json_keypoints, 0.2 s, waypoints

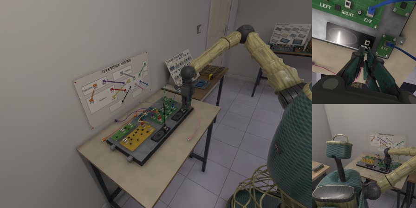R 598 -368 98, -1 1 -100, -43 -90 0, 9. Base. Camera 584 549 718, 20 -81 -55, -98 -20 -7
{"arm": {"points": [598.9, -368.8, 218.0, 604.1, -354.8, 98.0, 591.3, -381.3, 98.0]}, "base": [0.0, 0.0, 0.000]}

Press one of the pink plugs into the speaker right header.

{"arm": {"points": [599.2, -368.5, 216.0, 604.2, -355.1, 96.0, 592.0, -380.3, 96.0]}}
